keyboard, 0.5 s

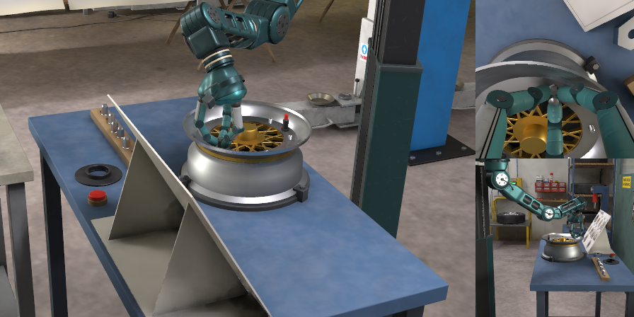R -5 683 1490, 0 100 1, -70 -1 72, 10, tips 0 -14 151, 11 6 150, -11 7 151. Base. Camera 813, 2 44 90, 100 -4 0

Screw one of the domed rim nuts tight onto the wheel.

> r6 e43 x10 thumb 0 -14 8 index 15 9 12 middle -18 10 14
